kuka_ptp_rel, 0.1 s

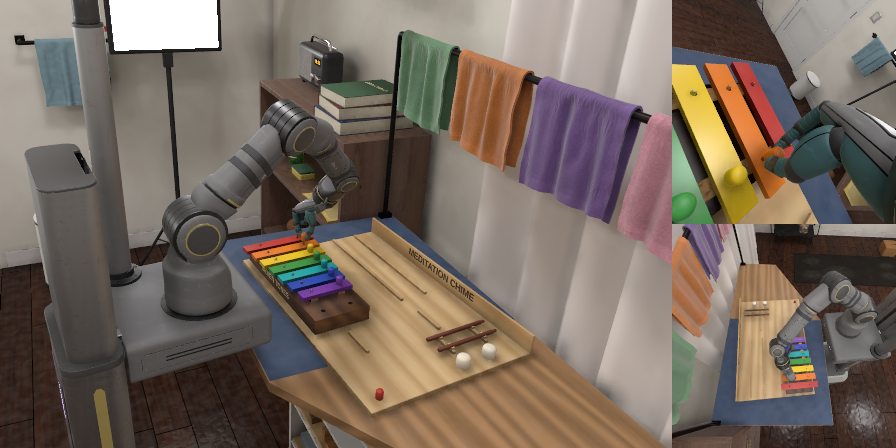R joints 2 43 28 95 23 51 -110, 417 240 100, 0 -1 -100, -41 91 -1, 4, tips 13 27 104, 13 50 105, 6 38 53. Torso joints 580. Base. Camera -250 -1035 838, 46 77 -44, 87 -49 4

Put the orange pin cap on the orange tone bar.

PTP_REL {A1 0.03, A2 0.43, A3 -0.05, A4 0.05, A5 -0.05, A6 -0.37, A7 -0.28}
GRIP(0.0)
